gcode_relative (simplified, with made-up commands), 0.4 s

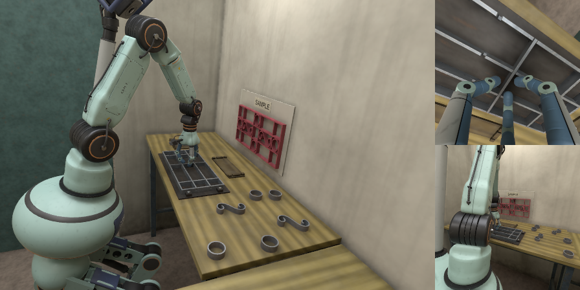R 291 226 32, 0 0 -100, -20 98 0, 26, tips 0 -22 147, 18 12 146, -16 11 145. Base. Camera 209 -833 507, 18 92 -34, 98 -17 8

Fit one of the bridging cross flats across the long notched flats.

G91 G1 X-0.1 Y39.6 Z28.5 A3.0 B-3.6 C0.0 S32.8
M100 (index) -5.4 -3.0 -0.5
M100 (middle) 5.6 -1.6 -0.3
